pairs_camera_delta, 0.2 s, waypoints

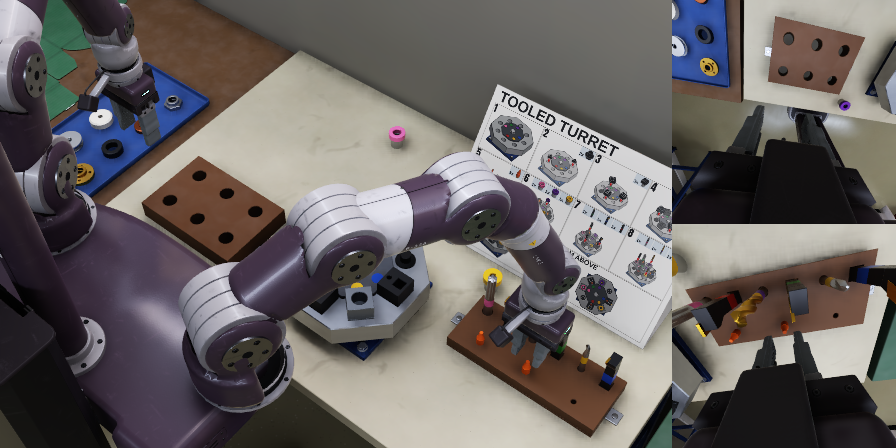R 308 203 1462, 2 64 77, 77 48 -42, 28. L -339 -165 1580, 5 63 77, 77 47 -44, 55. Base. Camera 1362, -4 -63 -77

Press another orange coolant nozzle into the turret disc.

R: position x=+2 y=+7 z=+7 rotation rx=-0.1 ry=+0.6 rz=-0.4 | L: position x=+0 y=+0 z=+0 rotation rx=-0.1 ry=+0.0 rz=+0.0 | base forward=+0 left=+0 turn_left=+0.0
